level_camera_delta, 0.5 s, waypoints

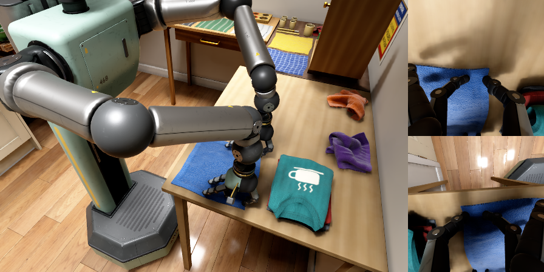R 111 688 422, 0 100 0, -92 0 38, 24, tips 0 -22 145, 23 103 129, 0 20 146, -23 101 131. L 195 688 625, 0 100 0, 92 0 -40, 23, tips 0 21 145, 23 -102 129, 0 -20 146, -23 -103 129. Base. Camera 1508, 0 70 72, 100 -1 0

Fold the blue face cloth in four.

R493503503500501501485t500509500i500500499m500492500r500502498 L494503503500500500485t500492500i500499500m500507500r500500500 B500500500
